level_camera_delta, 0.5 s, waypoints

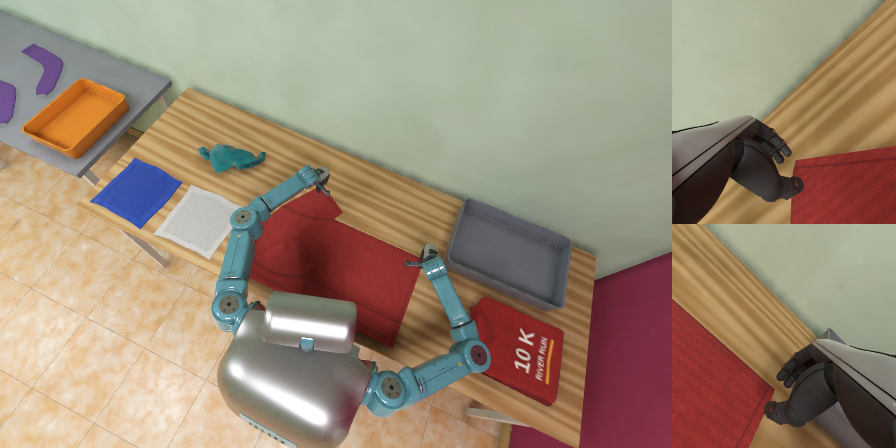R 441 1231 455, 0 100 0, 42 0 91, 33, tips 16 22 124, 21 71 125, 4 71 126. L 36 1232 782, 0 100 0, -41 0 -91, 33, tips 15 -23 125, 21 -71 125, 4 -71 125. Base. Camera 1296, 7 90 44, 100 -8 0

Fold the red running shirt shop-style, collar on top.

R503549504500500500499t500500500i500500500m500500500 L502549501t500500500i500500500m500500500 B500500500
